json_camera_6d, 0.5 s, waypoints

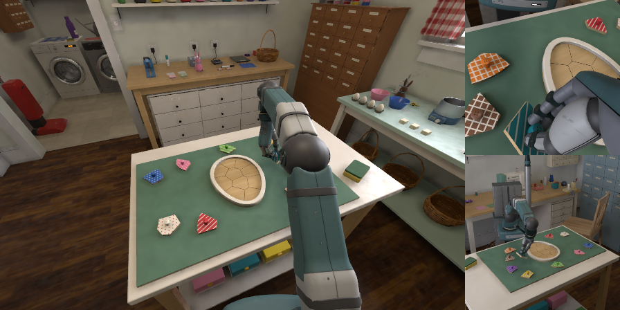R 170 -12 764, 46 61 64, -57 76 -31, 10, tips 15 33 125, 24 56 126, 6 59 125. Base. Camera 574, 0 -75 -66
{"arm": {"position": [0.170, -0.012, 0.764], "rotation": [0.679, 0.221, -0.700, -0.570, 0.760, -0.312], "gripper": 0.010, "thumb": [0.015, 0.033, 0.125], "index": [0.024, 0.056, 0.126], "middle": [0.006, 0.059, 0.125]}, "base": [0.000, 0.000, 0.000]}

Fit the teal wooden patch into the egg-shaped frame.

{"arm": {"position": [0.162, 0.035, 0.764], "rotation": [0.878, 0.052, -0.476, -0.356, 0.737, -0.575], "gripper": 0.000, "thumb": [0.015, 0.036, 0.124], "index": [0.024, 0.054, 0.126], "middle": [0.006, 0.058, 0.125]}, "base": [0.000, 0.000, 0.000]}
